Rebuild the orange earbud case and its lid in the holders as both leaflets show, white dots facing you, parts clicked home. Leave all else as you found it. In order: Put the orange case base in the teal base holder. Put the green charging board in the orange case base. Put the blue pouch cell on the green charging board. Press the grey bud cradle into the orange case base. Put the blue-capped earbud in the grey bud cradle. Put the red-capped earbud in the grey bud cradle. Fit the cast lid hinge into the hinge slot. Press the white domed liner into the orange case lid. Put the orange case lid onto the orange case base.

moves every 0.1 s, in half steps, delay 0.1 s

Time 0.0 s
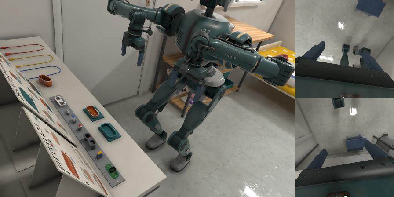C536 R504632512499600500569501427110e474588580 L560622440500600500432500573110e633579429

hold
B503499501
B512497505
B525495511
B538492516
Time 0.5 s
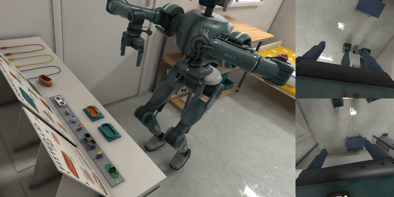C536 R501632508499600500570501428110e470588575 L557622438500600500431500572110e631579427

B548490520
B556489523
B562488525
B564488527
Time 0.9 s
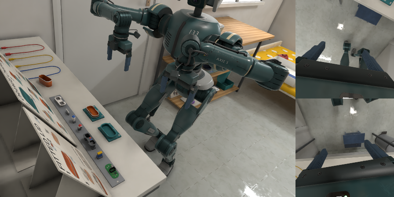C536 R484632489499600500574501433110e449588554 L546622422500600500426500567110e620579417

B564488527
B561488526
B555489523
B547490520
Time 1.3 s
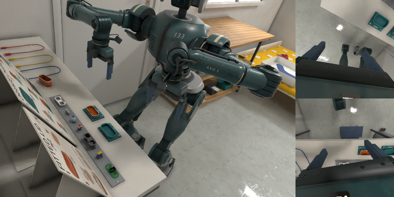C536 R467632466499600500579501439110e427588528 L533622404500600500421500561110e608579404

B538492516
B526494511
B513497505
hold
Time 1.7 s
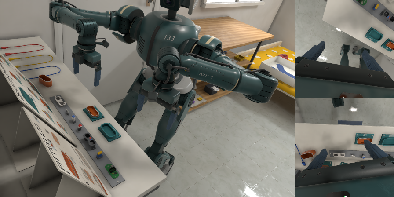C536 R460632455499600500581501442110e418588516 L528622395500600501419500559110e603579398

hold
hold
hold
hold
R476504511500500500478 L506500480500516500460
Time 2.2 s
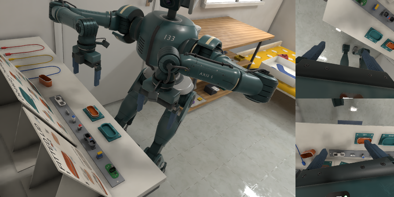C536 R460632455499600500581501442110e418588516 L528622396500600500419500559110e603579398

R451510521500498500500 L509500462500532500460
R429516530 L511500456500536500460
R415520536500498500500 L509500462498532500460
R407520538500498500500 L505500476498518500460
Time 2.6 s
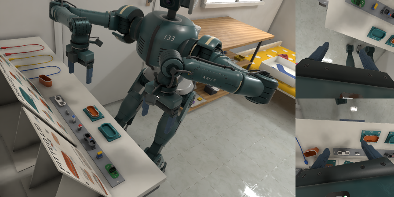C536 R449634460499600500582501442088e415591528 L530622388500600500433500574081e604580398

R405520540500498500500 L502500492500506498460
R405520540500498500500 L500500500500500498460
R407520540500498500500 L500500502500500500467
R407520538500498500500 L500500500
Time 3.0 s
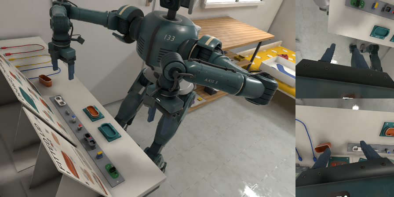C536 R429639469500600500583500444088e414594543 L531622387500600500437500578045e604581398

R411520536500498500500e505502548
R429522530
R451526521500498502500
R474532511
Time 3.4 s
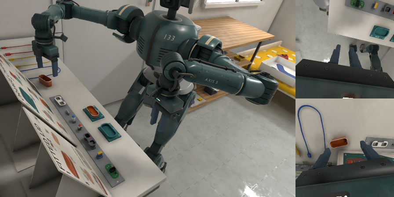C536 R412643476501600500584500445088e415595551 L531622386500600500437500578026e604580398

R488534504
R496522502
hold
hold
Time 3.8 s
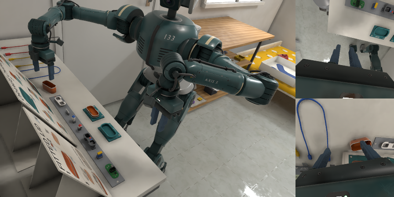C536 R410649477500600500584500445088e415597552 L531622386500600500437500578026e604580398

hold
R500500500
R506500494500498500500
R514502482
R525504469500498500500
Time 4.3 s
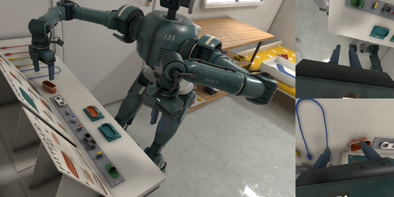C536 R411649475500600500584500446088e415597550 L531622386500600500437500578026e604580398

R533504459500498500500
R533504459500496500500
R525502467
R516502482
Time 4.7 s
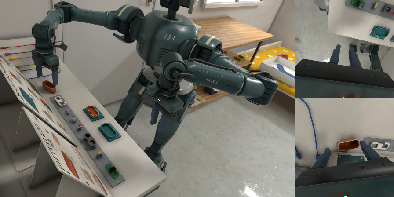C536 R417649468500600500585500448088e414597544 L531622386500600500437500578026e604580398

hold
R502500498
hold
R500500500
R500508500
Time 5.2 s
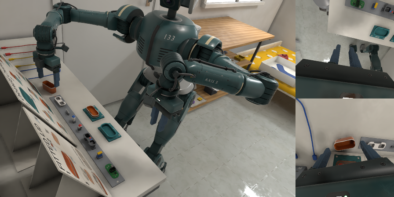C536 R418649466500600500585500448088e414597541 L531622386500600500437500578026e604580398

R498520500
R498530500
R500530500
R502522500
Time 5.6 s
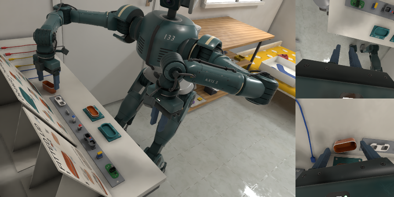C536 R418655466500600500585500448088e414599541 L531622386500600500437500578026e604580398

hold
hold
R500500500500500498460
R498500500500500498460
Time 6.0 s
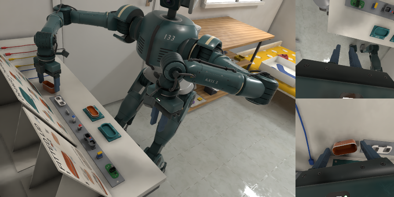C536 R418656467500600500585500448084e414600541 L531622386500600500437500578026e604580398

R498500500500500500460
R500500500500500500460
R500500500500500500460
R500500500500500500490
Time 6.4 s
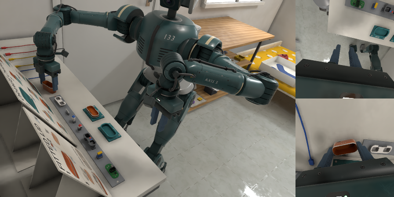C536 R418656467501600500585500448067e414600541 L531622386500600500437500578026e604580398

R500500500500500500490
R500500500500500500490
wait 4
R500476500
R502450498500502500500e498476500
R506430496500504500500
R512428492500506500500
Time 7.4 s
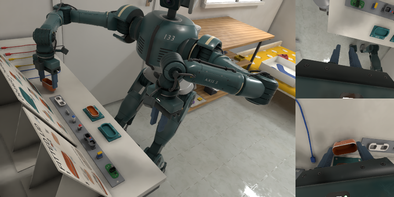C536 R418649466500600500585500447067e414596541 L531622386500600500437500578026e604581398

R531444475500508500500
R553468459500508500500
R573486444502508500500
R586496436500510500500
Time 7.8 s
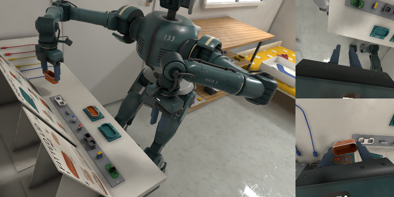C536 R424639461500600500582500443067e414593535 L531622386500600500437500578026e604581398

R592500432500510498500
R592502430500510498500
R590500430500510498500e528490409
R590500432500508500500
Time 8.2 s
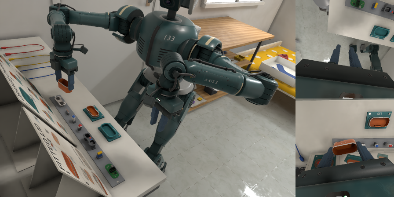C536 R445639445501600500577500436067e419592512 L531622386500600500437500578026e604581398

R590500432498508500500
R592500430498510500500
R592500430500510500500
R590500430500510500500
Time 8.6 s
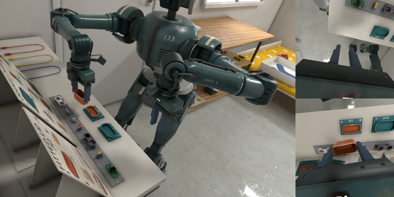C536 R462639432500600500573500432067e426591498 L531622386500600500437500578026e604581398

R590500432498508498500
R588500434498508498500
R579508442500508500500
R563516452500508500500
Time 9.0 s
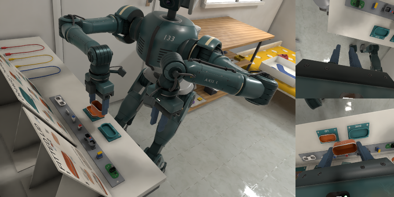C536 R481639418501600500569499427067e441591481 L531622386500600500437500578026e604581398

R539528469498508500500
R520538484498506500500
R506542494
R502538498500502498500
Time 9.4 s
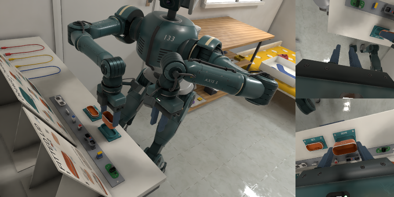C536 R491646410500600500564500423067e450594473 L531622386500600500437500578026e604581398

R500522500
R498508500500502500500
hold
R500500500
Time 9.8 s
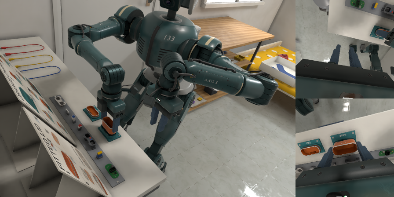C536 R491650410501600500563499423067e450596474 L531622386500600500437500578026e604581398

R500500500
R498506500
R498514500
R498518500
R498516498
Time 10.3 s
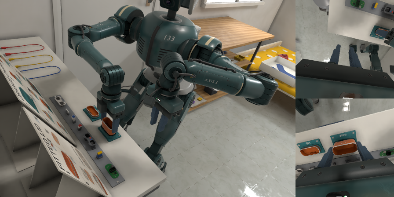C536 R491651410501600500563499423067e450597474 L531622386500600500437500578026e604581398

R500516500
R500516500
hold
hold
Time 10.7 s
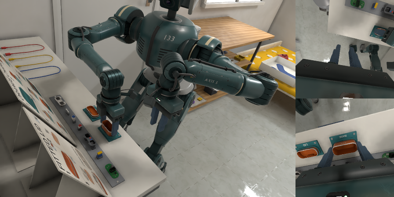C536 R491654410501600500563499423067e450598474 L531622386500600500437500578026e604581398

hold
R500504500500500500512
hold
hold
hold
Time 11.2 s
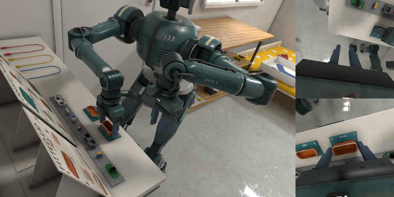C536 R491655410501600500563499423079e450599474 L531622386500600500437500578026e604581398

hold
hold
R500480500
R498462500500502500500 L498502498
R496456502500512500500 L484514490
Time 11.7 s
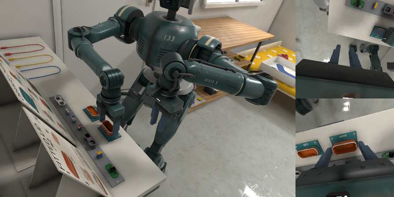C536 R490651410501600500563499422079e450597474 L530622386500600500437500578026e604581398

R492462508500524500460 L463528479
R477470525500540500460 L443544467
R459478543500554500460 L431552460e432510488
R443482559502566500461 L427556456e424512490
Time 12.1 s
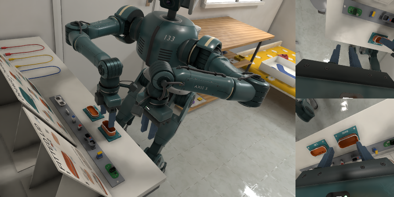C536 R486644415501600499539499408057e444593478 L520630380500600501437500578026e593583396

R436482570502572500500 L427556456e422518494
R432482574502574500500 L427558456e418524498
R432482574502576500500 L431558458
R432482572502576500500 L447556467
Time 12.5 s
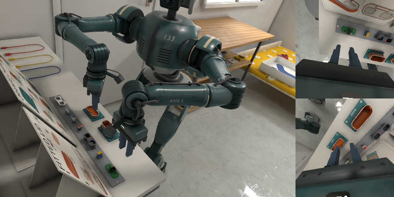C536 R472641430500600499487499401027e430591493 L505642371500600501437500577026e576587395

R432482574502576500500 L467552479
R432482574502574500500 L484546488
R434482570502572500500 L492540496
R445486557504560500500 L498526500
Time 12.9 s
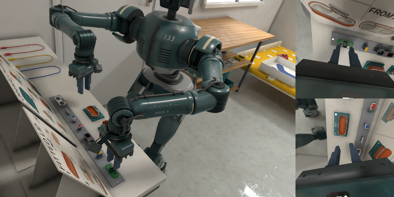C536 R459637444500600499443499418027e422590506 L500651368500600500437500578026e570592396

R459490543504544500500
R479494523502524500500
R492498508
hold
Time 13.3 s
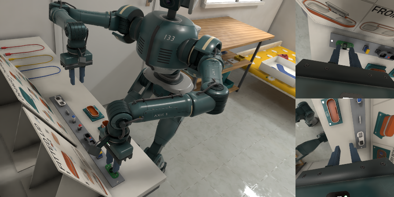C536 R452635452500600500422500437027e418590518 L500653368500600500437500578026e570593396

hold
L500510500
L498522500500502500500
L498524500
L498518500
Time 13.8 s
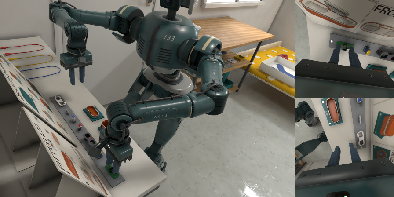C536 R452636452500600500423500437027e417590518 L500656368500600500437500578026e570595396

L500510500
hold
hold
L500500500500500500474
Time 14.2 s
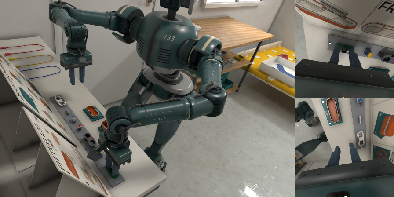C536 R452636452500600500423500437027e418590518 L500658368500600500437500578026e570596396

hold
hold
hold
hold
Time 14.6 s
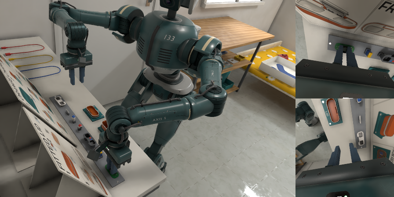C536 R452636452500600500423500437027e418590518 L500658368500600500437500578011e570596396

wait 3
L500480500
L500458500
L500446506e504470500
L498450516e502468500
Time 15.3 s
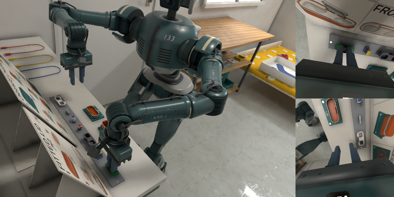C536 R452636452500600500423500437027e418590518 L500652368500600500438500578011e570592396

L491464542
L486478570
L480490591
L478494601
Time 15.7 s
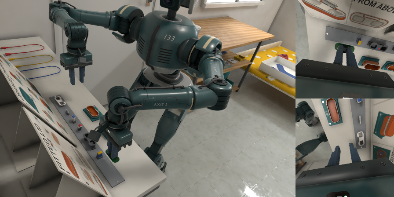C536 R452636452500600500423500437027e417590518 L498646379500600500437500578011e571589396

L479498605
L478498603e482492504
L480500595e476486507
L482502582e476492507
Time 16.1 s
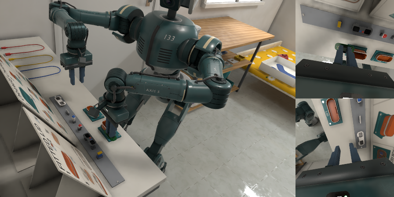C536 R452636452500600500423500437027e417590518 L493645401500600500437500578011e568587397

L489508556
L495516528
L498514510
hold
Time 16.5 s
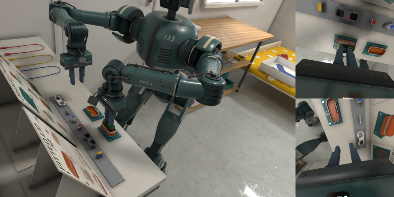C536 R452636452500600500423500437027e418590518 L491647411500600500437500578011e565587397

hold
hold
L500506500
L500514500
L500522500
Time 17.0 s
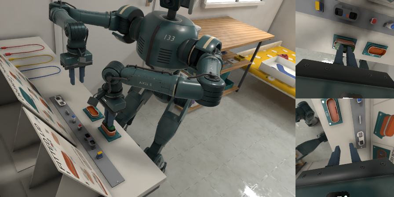C536 R452636452500600500423500437027e418590518 L491648411500600500437500578011e565589397

L500524500
L500526500
L500524500
L500522500
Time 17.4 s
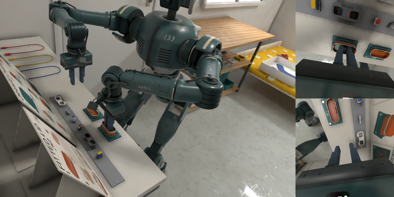C536 R452636452500600500423500437027e418590518 L491653411500600500438500578011e565591397

L502520500
L500512500
L500504500
hold
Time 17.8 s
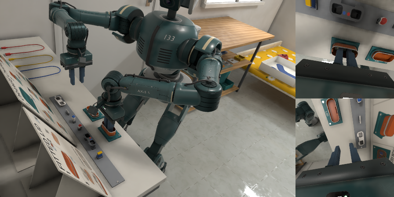C536 R452636452500600500423500437027e418590518 L491657411500600500438500578011e565593397

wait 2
L500506500
L500512500
L500516500
L500520500
L500520500
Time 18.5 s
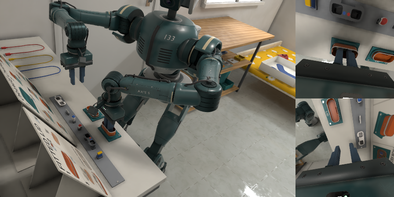C536 R452635452500600500423500437027e418590518 L491657411500600500437500578011e565593397

L500518500
L500506500
L500496500
L500494500
L500494500
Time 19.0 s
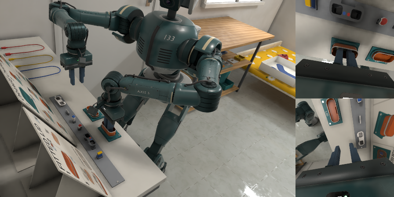C536 R452636452500600500423500437027e417590518 L491657411500600500438500578011e565593397

hold
hold
L500502500
L500504500500500500510
L500504500500500500507
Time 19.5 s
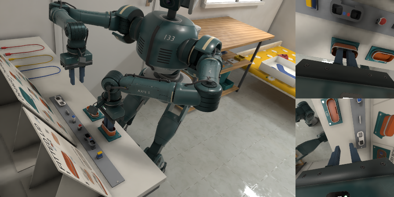C536 R452635452500600500423500437027e418590518 L491657411500600500438500578017e565593397

hold
hold
hold
hold
L500484500
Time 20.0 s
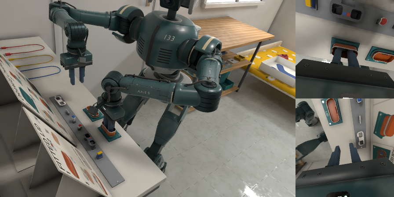C536 R452636452500600500423500437027e418590518 L491657411500600500438500578018e565593397

L500464500e504478500
L500452500e500468502
L500454496
L498466484
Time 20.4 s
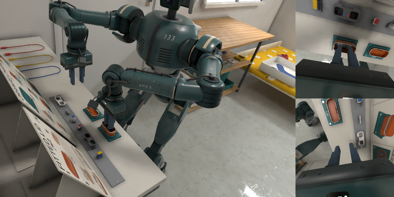C536 R452636452500600500423500437027e418590518 L491648411500600500438500578018e565588397

L495476464500500500505
L492488438
L490496416
L490502404
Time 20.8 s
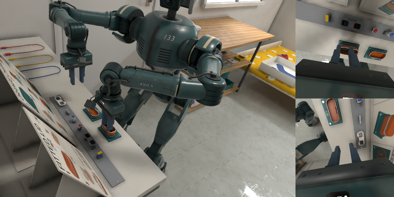C536 R452635452500600500423500437027e418590518 L490645399500600500438500578023e565588397

L488502406
L490506424
L493514444
L495522466
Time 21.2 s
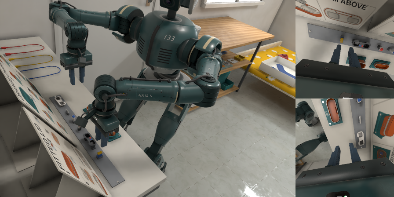C536 R452636452500600500423500437027e418590518 L488646383500600501438500578023e561590398

L498528484498498500500
L500520496e498502500
hold
hold
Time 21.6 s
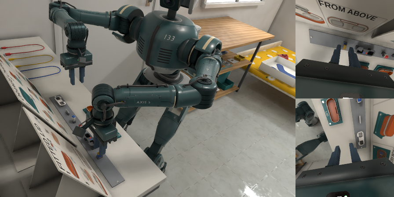C536 R452635452500600500423500437027e418589518 L487650380500600500437500578023e561591398

hold
L500514500
L500526502
L500530502
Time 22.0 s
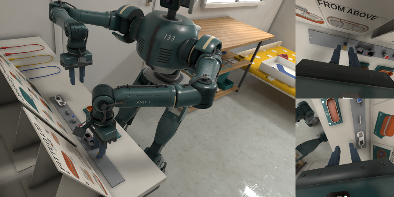C536 R452636452500600500423500437027e418590518 L487653381500600500437500578023e561593398

L500522500
L500514500
hold
hold
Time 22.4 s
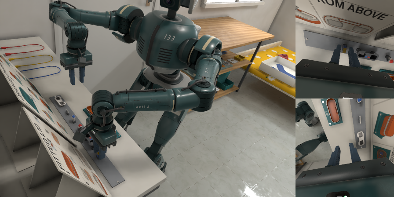C536 R452636452500600500423500437027e418590518 L487656381500600500437500578023e560594398

L500500500500502500477
hold
L500500500500500500500
hold
